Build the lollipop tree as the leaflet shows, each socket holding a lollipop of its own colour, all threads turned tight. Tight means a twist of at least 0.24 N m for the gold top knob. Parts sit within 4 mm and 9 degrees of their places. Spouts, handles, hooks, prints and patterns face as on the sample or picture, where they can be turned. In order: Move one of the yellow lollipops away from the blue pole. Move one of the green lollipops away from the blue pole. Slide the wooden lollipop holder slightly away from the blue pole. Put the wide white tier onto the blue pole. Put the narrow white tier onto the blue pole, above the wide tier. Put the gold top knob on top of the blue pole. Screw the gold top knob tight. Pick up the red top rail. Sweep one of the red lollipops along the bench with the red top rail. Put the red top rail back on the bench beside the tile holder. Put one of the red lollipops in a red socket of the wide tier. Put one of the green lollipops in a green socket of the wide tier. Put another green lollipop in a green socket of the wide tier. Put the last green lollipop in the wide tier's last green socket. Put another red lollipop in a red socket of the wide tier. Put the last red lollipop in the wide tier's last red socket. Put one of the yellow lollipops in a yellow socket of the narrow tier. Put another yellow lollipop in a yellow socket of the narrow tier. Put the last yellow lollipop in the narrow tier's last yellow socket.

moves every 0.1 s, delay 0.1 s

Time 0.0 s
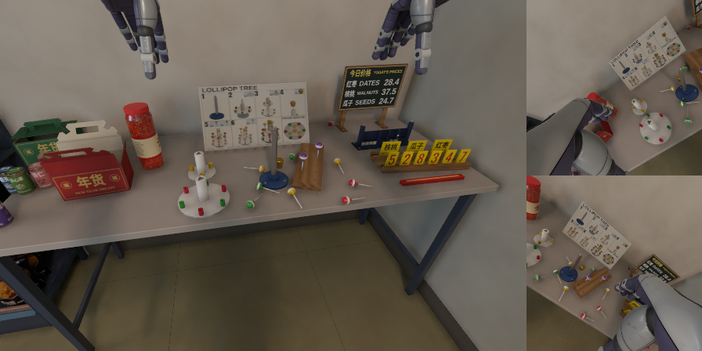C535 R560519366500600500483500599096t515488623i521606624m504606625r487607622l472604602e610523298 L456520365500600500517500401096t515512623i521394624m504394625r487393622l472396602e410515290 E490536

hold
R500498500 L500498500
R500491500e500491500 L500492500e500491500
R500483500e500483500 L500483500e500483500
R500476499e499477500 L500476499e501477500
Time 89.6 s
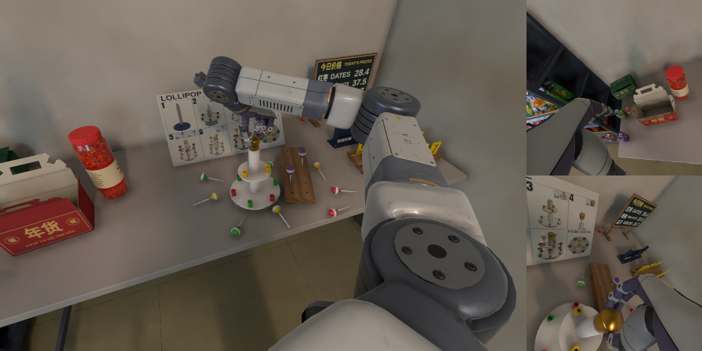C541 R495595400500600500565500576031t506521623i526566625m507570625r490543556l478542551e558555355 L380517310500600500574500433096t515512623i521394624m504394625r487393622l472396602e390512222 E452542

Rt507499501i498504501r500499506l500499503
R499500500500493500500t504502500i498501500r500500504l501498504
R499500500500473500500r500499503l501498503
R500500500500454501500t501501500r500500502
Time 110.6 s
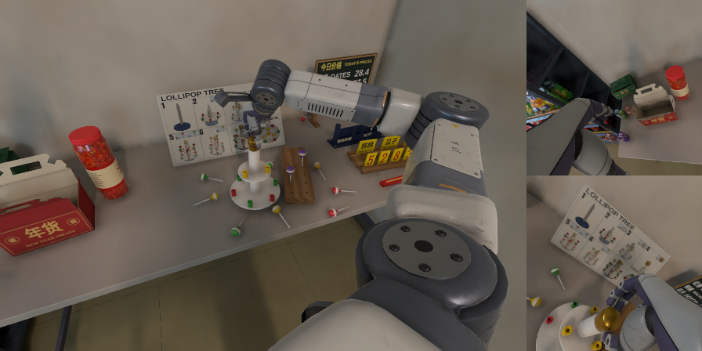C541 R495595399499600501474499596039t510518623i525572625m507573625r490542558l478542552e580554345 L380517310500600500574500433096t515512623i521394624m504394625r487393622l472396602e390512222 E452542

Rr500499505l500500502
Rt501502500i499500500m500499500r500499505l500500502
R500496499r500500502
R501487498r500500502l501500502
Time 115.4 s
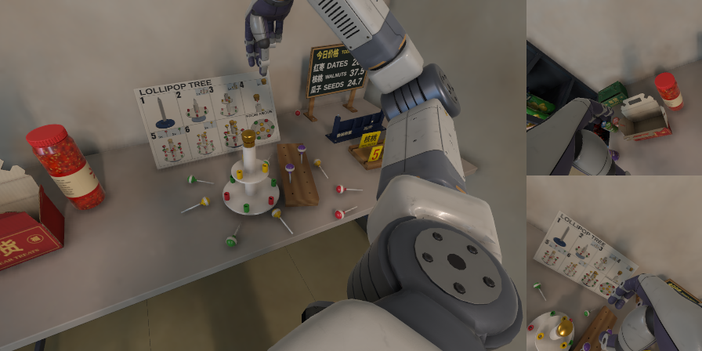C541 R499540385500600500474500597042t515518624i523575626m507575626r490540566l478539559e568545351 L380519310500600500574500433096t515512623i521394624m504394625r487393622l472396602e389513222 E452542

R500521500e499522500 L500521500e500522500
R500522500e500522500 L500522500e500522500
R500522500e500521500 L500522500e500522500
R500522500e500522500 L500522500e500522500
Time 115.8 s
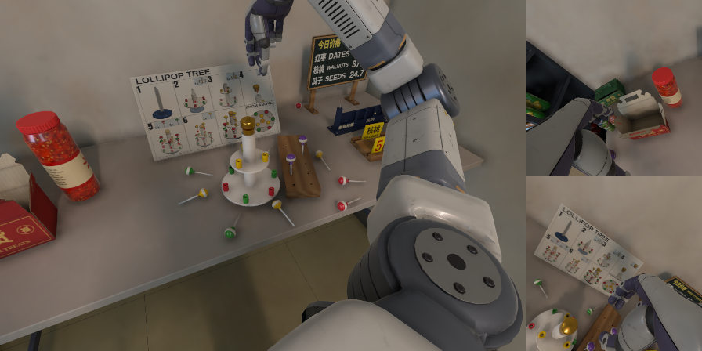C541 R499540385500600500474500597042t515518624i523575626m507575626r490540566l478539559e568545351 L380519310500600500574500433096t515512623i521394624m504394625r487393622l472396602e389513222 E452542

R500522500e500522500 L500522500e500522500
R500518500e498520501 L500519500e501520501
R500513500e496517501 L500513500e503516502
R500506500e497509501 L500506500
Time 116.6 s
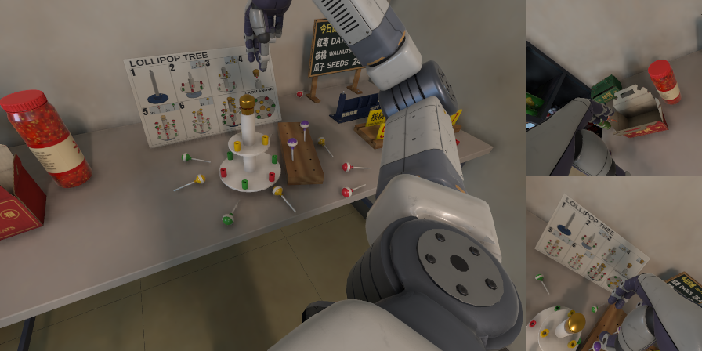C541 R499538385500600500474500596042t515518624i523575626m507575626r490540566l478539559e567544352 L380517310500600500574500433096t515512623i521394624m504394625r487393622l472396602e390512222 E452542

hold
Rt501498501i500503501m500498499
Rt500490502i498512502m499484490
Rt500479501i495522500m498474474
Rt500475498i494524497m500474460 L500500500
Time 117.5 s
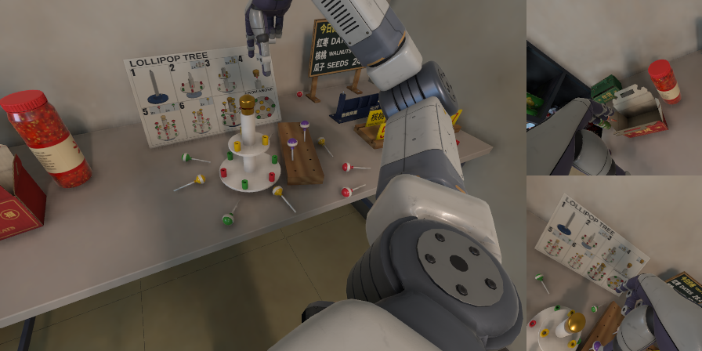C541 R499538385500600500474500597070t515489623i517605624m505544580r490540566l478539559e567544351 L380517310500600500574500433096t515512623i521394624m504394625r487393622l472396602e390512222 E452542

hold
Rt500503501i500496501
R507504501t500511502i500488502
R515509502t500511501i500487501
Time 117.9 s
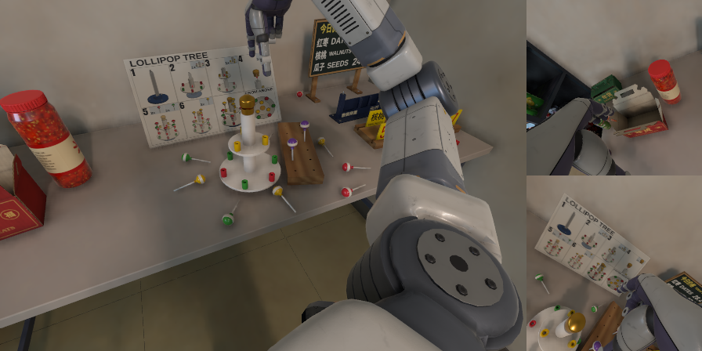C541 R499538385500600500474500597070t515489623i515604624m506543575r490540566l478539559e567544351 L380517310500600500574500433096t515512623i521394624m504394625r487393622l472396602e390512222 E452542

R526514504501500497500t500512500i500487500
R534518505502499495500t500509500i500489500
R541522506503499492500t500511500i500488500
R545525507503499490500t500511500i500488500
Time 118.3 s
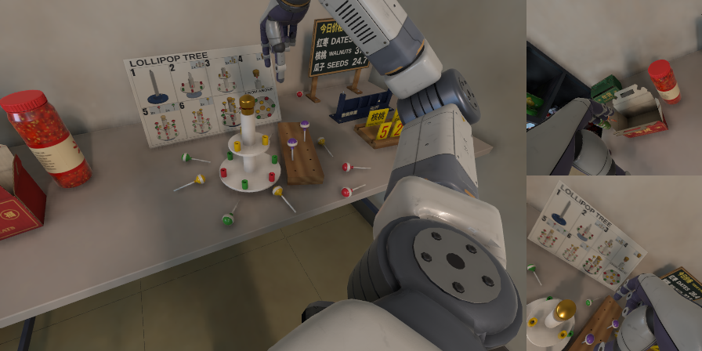C541 R509543386504600501473500596046t515504625i515587625m506543575r490540566l478539559e577547347 L380517310500600500574500433096t515512623i521394624m504394625r487393622l472396602e390512222 E452542

R546526507504498488500t500510500i500489500
R546527507504498488500t500509500i500495500
R546526506504499489500t500501500i500497500
R547526506504499489500t501513498i502484497m500500498r500500498l501500499
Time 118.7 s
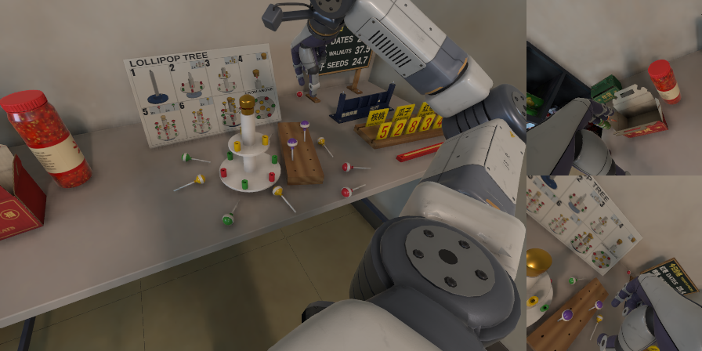C541 R528554389519598507471499596027t515516625i515574625m506543575r490540566l478539559e593548335 L380517310500600500574500433096t515512623i521394624m504394625r487393622l472396602e390512222 E452542

R547526507504498489500t500501500i500498500m500501500r500501500l501500500
R547527507504498488500t501516497i501487497m500500498r500500499l500500499e526499465
R547527507504499488500t499498500i498508501m500500501r500500501l500500501
R546527507504499489500i499507501
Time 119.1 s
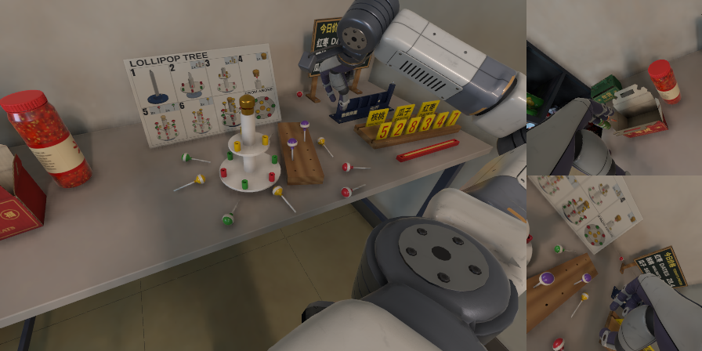C541 R549565392535593513469499595015t516524624i516565624m506544574r490541565l479539559e605547320 L380517310500600500574500433096t515512623i521394624m504394625r487393622l472396602e390512222 E452542

R546527507504499489500
R546527506504498488500
R546527506504498488500e512497472
R545527507504499488500e511499474
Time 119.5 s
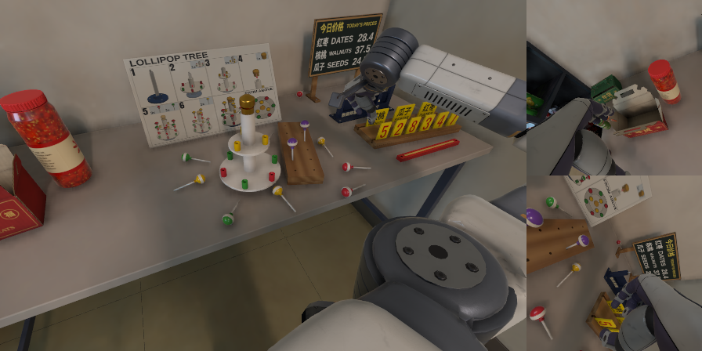C541 R569576395550585518467499594021t515521624i515572625m506543574r490540566l479539560e612545307 L380517310500600500574500433096t515512623i521394624m504394625r487393622l472396602e390512222 E452542

R546528507505499489500
R545529507504499488500
R545529506504499488500
R545530506504498488500
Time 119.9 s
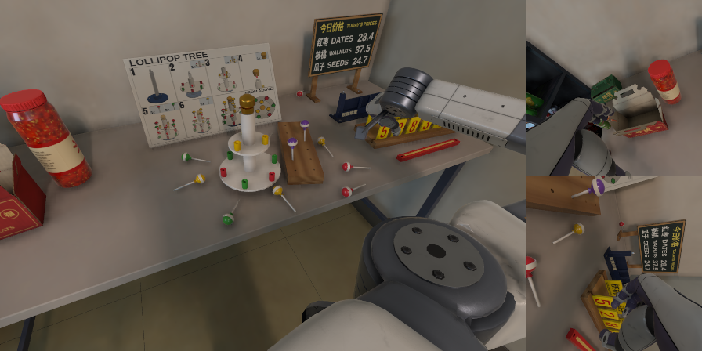C541 R588587398563574524465499594021t515521624i515572625m506543574r490540566l479539560e615544297 L380517310500600500574500433096t515512623i521394624m504394625r487393622l472396602e390512222 E452542

R539529506504498490500e503505491
R532527505503499493500e502508495
R519523503502500496500e501509499
R508520501
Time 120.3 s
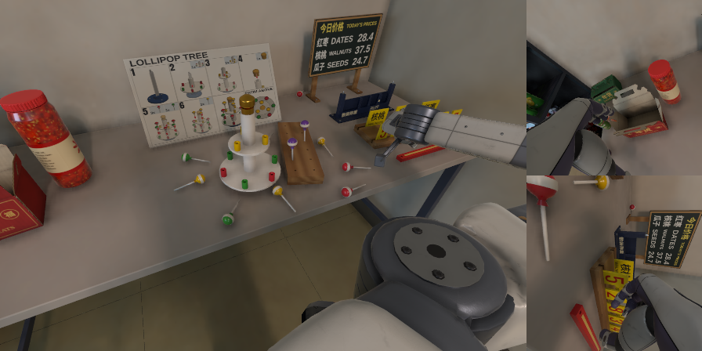C541 R605599400572563529463500593021t515521624i515572625m506543574r490540566l479539560e617545294 L380517310500600500574500433096t515512623i521394624m504394625r487393622l472396602e390512222 E452542

R500512500
R499505500
hold
hold
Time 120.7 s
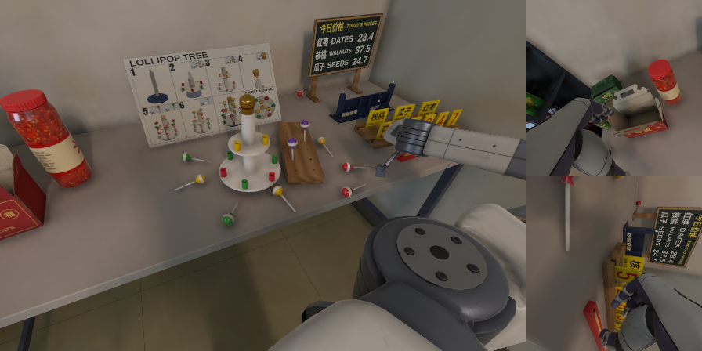C541 R607604401573562529463500593021t515521624i515572625m506543574r490540566l479539560e617547294 L380517310500600500574500433096t515512623i521394624m504394625r487393622l472396602e390512222 E452542

hold
hold
R500507500t500503500i500497500
R500515500t501513498i501487498m500500498r500500498l500500498
R500518500t501507499i501494499m500500499r500500499l500500499
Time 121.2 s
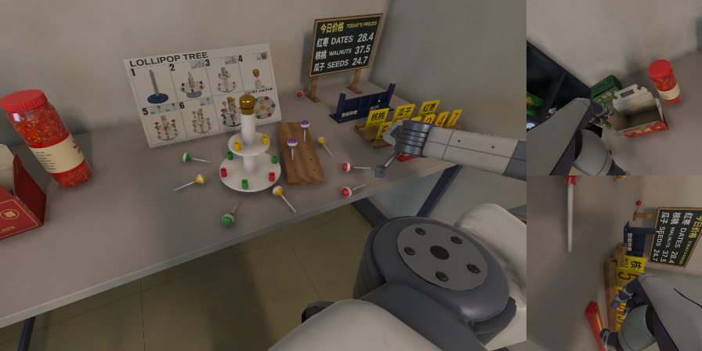C541 R607606401573562529463500593018t515523624i515570625m506543574r490540566l479539560e617547295 L380517310500600500574500433096t515512623i521394624m504394625r487393622l472396602e390512222 E452542

R500515500t500498501i500503501m500500501r500500501l500500501
R500512500i499507501m500500501r500500501
R500509500
hold
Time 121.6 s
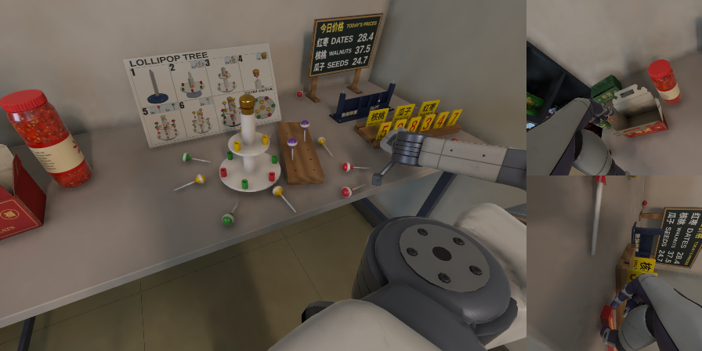C541 R607612401573562529463500593016t515525624i515569625m506543574r490540566l478539560e616549296 L380517310500600500574500433096t515512623i521394624m504394625r487393622l472396602e390512222 E452542

Rl501500500
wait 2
Rt500506500i500496500
hold
Rt500506500i500496500
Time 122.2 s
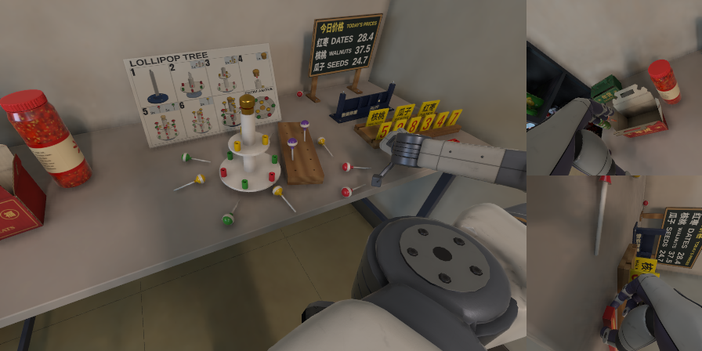C541 R607613401573562529463500593014t515527625i515568625m506543574r490540566l479539560e616549296 L380517310500600500574500433096t515512623i521394624m504394625r487393622l472396602e390512222 E452542

Rt500505500i500496500
Rt500505500i500496500
Rt500505500i500495500
Rt501509497i501492497l500500499
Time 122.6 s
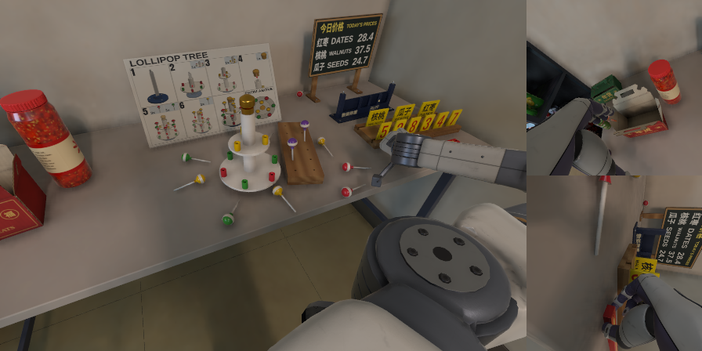C541 R607613401573562529463500593007t515532625i515565626m506543574r490540566l479539560e616549296 L380517310500600500574500433096t515512623i521394624m504394625r487393622l472396602e390512222 E452542

Rt503524490i504477490m500500497r500500497l500500498
Rt505537480i507464481l500500497
Rt506540478i508462479m500500497r500500497
Rt505539479m500500497r500500497l501501497
Rm500500497r500500497
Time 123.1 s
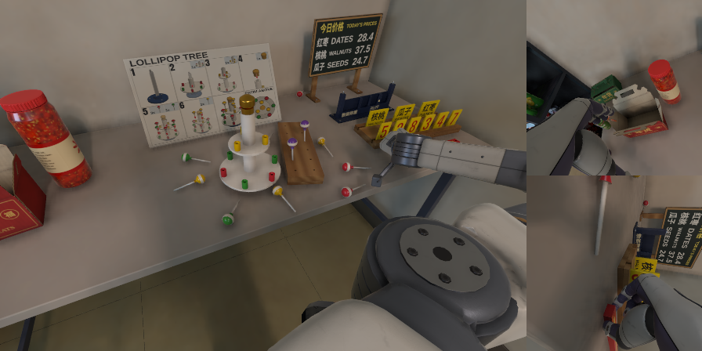C541 R607613401573562529463500593004t515535624i515563625m507543571r490540563l479539557e616549296 L380517310500600500574500433096t515512623i521394624m504394625r487393622l472396602e390512222 E452542

Rm500500497r500500497l501501498
Rm500500497r500500497l500500498
hold
Rm500500497r500501497l500500498
R500499500
R500496500
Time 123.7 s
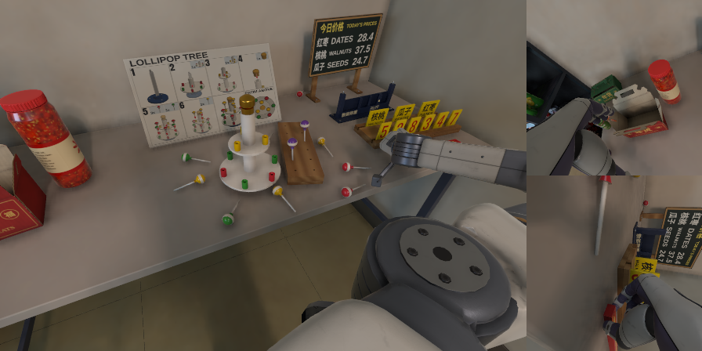C541 R607613401573562529463500593004t515535624i515563625m507544566r490540558l479540553e616549296 L380517310500600500574500433096t515512623i521394624m504394625r487393622l472396602e390512222 E452542

R500492500m500501498r499501499l500501499
R500488500
R500486500
R500485499r500502499l500501499
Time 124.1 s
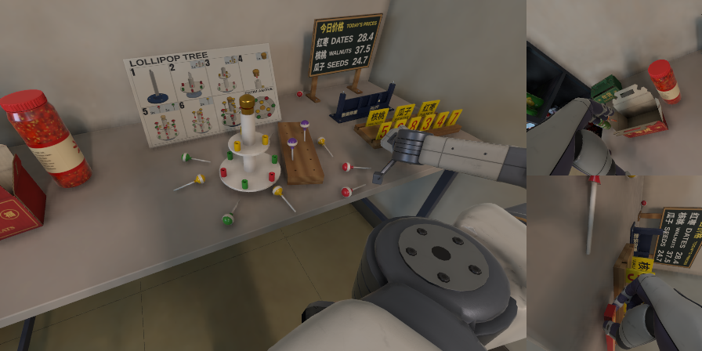C541 R607610401573562529463500593004t515535624i515563625m507544563r490542556l478541552e616548296 L380517310500600500574500433096t515512623i521394624m504394625r487393622l472396602e390512222 E452542

R499488500
R499494500
R500499500
hold
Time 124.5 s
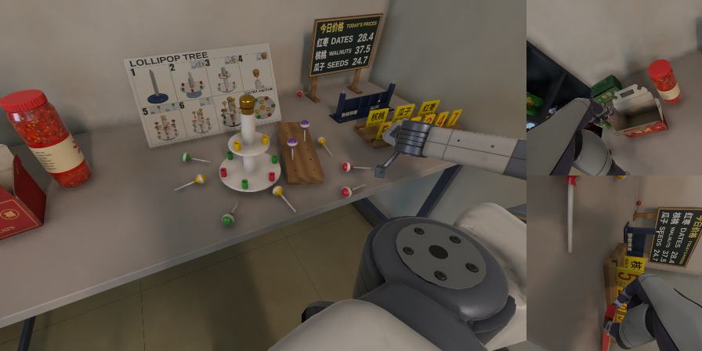C541 R607605401573562529463500593004t515535624i515563625m507545563r490543556l478542551e616546295 L380517310500600500574500433096t515512623i521394624m504394625r487393622l472396602e390512222 E452542

hold
R501495500503500502500
R502490500505501506500e503508489
R503487499508502509500
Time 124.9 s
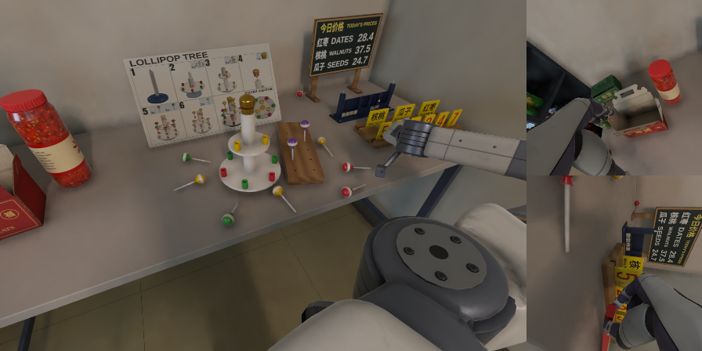C541 R608604401572563530464497593004t515535624i515563625m507545563r490543556l478542551e617547294 L380517310500600500574500433096t515512623i521394624m504394625r487393622l472396602e390512222 E452542

R503485499509502511500
R505483499510503512500
R505482500511504513500
R506482500512505514500
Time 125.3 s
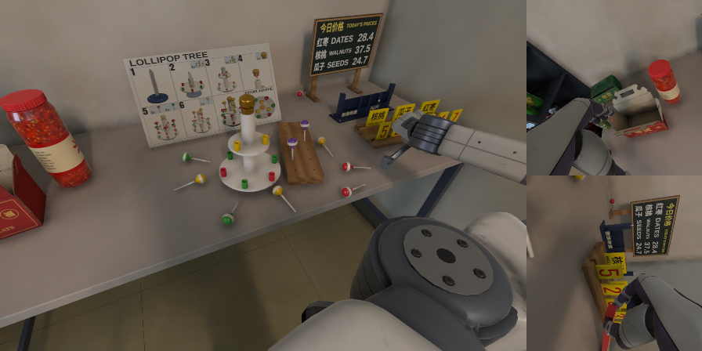C541 R609598401562569536469479593004t515535624i515563625m507545563r490543556l478542551e618551287 L380517310500600500574500433096t515512623i521394624m504394625r487393622l472396602e390512222 E452542

R506483500512505514500
R507484500512506513500
R506484500512506512500
R506485500511506512500
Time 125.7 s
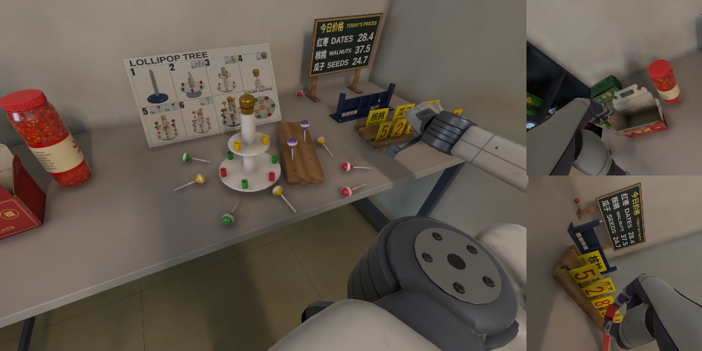C541 R611591401551574544483459589004t515535624i515563625m507545563r490543556l478542551e619558280 L380517310500600500574500433096t515512623i521394624m504394625r487393622l472396602e390512222 E452542

R507486500512507512500
R507487501512508512500
R507487501512508512500
R507487500511508512500e493528498
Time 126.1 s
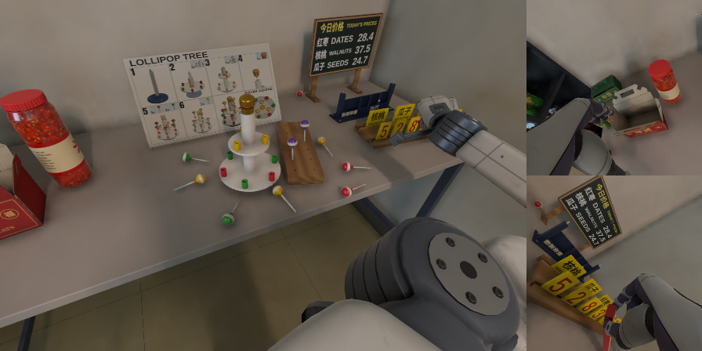C541 R613585401543574552501442582004t515535624i515563625m507545563r490543556l478542551e618568277 L380517310500600500574500433096t515512623i521394624m504394625r487393622l472396602e390512222 E452542

R507488500511509511500
R507488500511509511500
R507489500511510511500
R506488500511510511500
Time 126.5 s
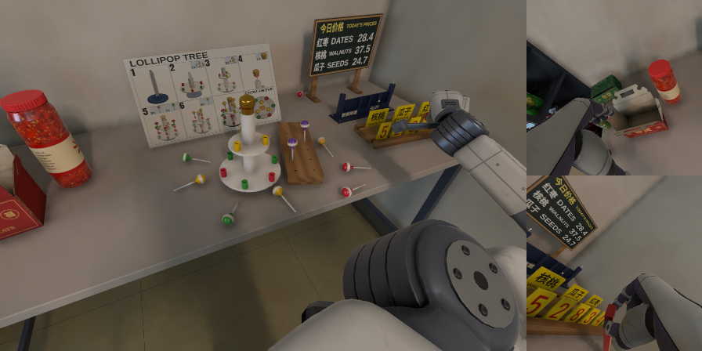C541 R616580402537572559521432570004t515535624i515563625m507545563r490543556l478542551e614579277 L380517310500600500574500433096t515512623i521394624m504394625r487393622l472396602e390512222 E452542

R506488501511510510500
R506488500511511510500
R506488500511511510500
R505488500511511510500
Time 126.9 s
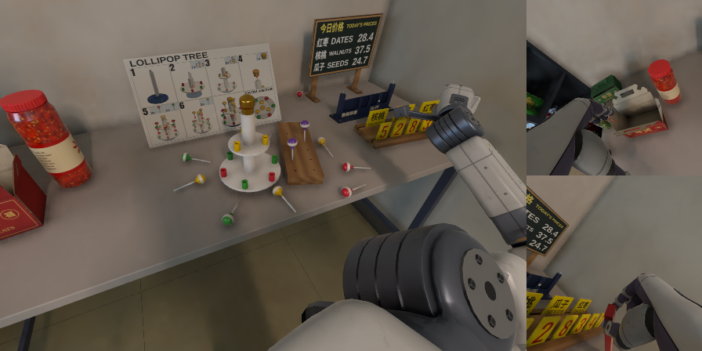C541 R619575402536568564542427554004t515535624i515563625m507545563r490543556l478542551e610589281 L380517310500600500574500433096t515512623i521394624m504394625r487393622l472396602e390512222 E452542

R504488500510511510500
R504487500510511510500
R504484501509511510500
R503479501507509509500
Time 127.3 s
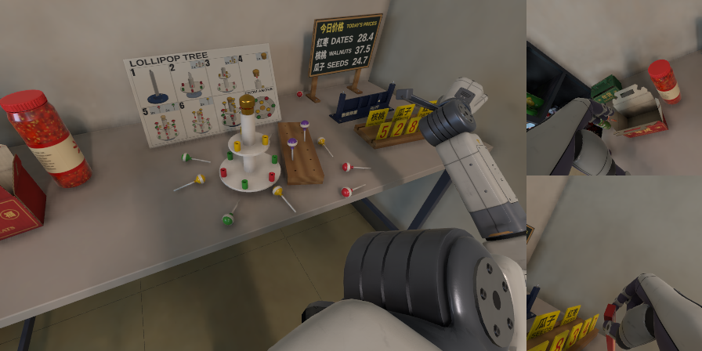C541 R621570402537563568560428535004t515535624i515563625m507545563r490543556l478542551e606595287 L380517310500600500574500433096t515512623i521394624m504394625r487393622l472396602e390512222 E452542

R501474500505507508500
R500474499503503506500t504538480
R499477499501501504500e499494514
R499486500
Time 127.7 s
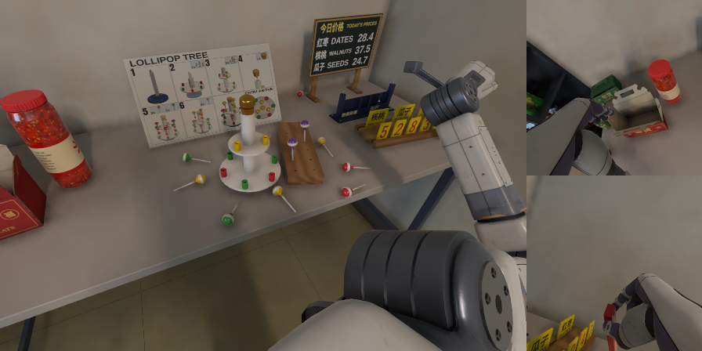C541 R621560402535563569570433525004t515535624i515563625m507545563r490543556l478542551e604594295 L380517310500600500574500433096t515512623i521394624m504394625r487393622l472396602e390512222 E452542

hold
R501500500
hold
hold
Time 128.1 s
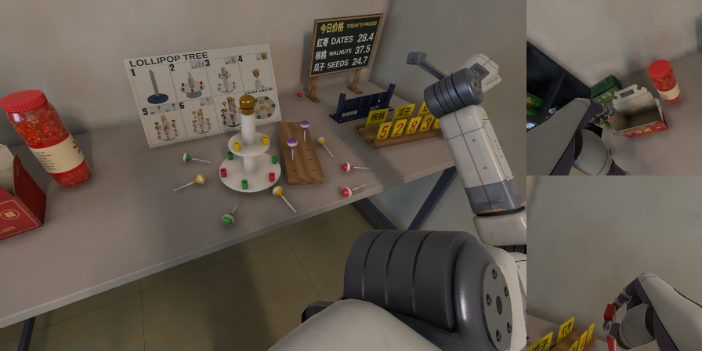C541 R621558402535563569570434525004t515535624i515563625m507545563r490543556l478542551e604593297 L380518310500600500574500433096t515512623i521394624m504394625r487393622l472396602e390512222 E452542

hold
R497489499500498500500
R494477499500495501500
R491467499499493501500
